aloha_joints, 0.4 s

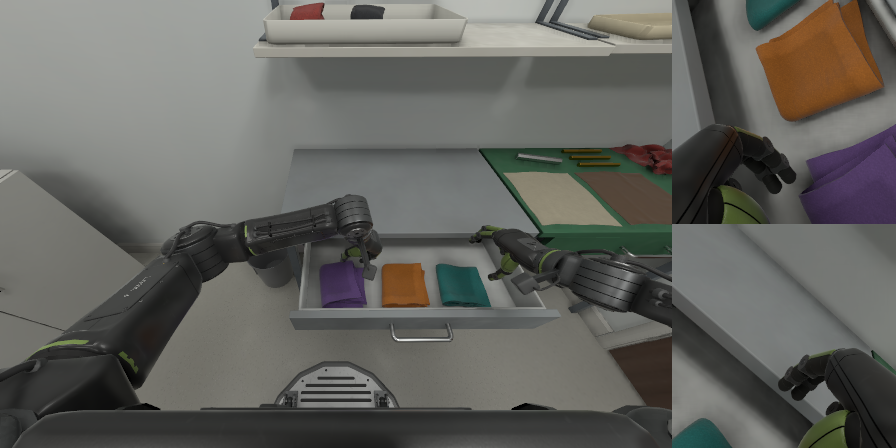R joints 48 100 -76 130 22 -26 68, 391 -368 804, 25 4 -97, 96 14 25, 80, tips 15 0 124, 24 94 125, 7 94 125, -10 40 66, -22 39 60. L joints 62 10 -78 98 48 -85 4, 421 -50 753, 13 41 -90, -31 88 35, 42, tips 15 -18 124, 24 -75 126, 6 -75 125, -10 -40 66, -21 -39 59. Torso joints 315. Base. Head 0 50. Camera 98 -3 1280, 64 0 -76, 0 -100 0
[1.084, 0.171, -1.356, 1.703, 0.842, -1.489, 0.061, 0.43, 0.015, -0.018, 0.124, 0.024, -0.075, 0.126, 0.006, -0.075, 0.125, -0.010, -0.040, 0.066, -0.021, -0.039, 0.059, 0.830, 1.740, -1.334, 2.273, 0.391, -0.445, 1.183, 0.83, 0.015, 0.000, 0.124, 0.024, 0.094, 0.125, 0.007, 0.094, 0.125, -0.010, 0.040, 0.066, -0.022, 0.039, 0.060, 0.315, 0.000, 0.000, 0.000, 0.000, 0.870]

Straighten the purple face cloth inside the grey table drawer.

[1.129, 0.134, -1.418, 1.657, 0.881, -1.484, -0.154, 0.44, 0.015, -0.018, 0.124, 0.023, -0.075, 0.126, 0.007, -0.075, 0.125, -0.010, -0.040, 0.065, -0.020, -0.039, 0.059, 0.830, 1.740, -1.334, 2.273, 0.391, -0.445, 1.183, 0.83, 0.015, -0.001, 0.124, 0.024, 0.095, 0.125, 0.007, 0.094, 0.125, -0.010, 0.040, 0.066, -0.021, 0.039, 0.060, 0.315, 0.000, 0.000, 0.000, 0.000, 0.870]
